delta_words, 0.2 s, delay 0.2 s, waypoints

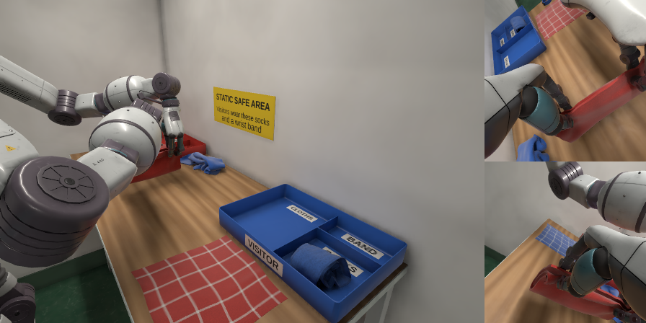R -406 331 884, -18 95 24, -56 -30 77, 4, tips 22 42 154, 34 65 155, 7 67 155. L -274 335 977, -17 96 24, -55 -29 78, 3, tips 21 -42 154, 30 -67 155, 4 -65 155. Base. Camera 477, 0 36 93, 100 -1 0

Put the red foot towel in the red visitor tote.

R left 8 up 11 away 23 tipaway 1 tipleft 1 close 4t504536485i495480490m500488494 L left 7 up 11 away 25 tipaway 1 tipleft 1 close 3t504464485i498521490m503511495 B500500500
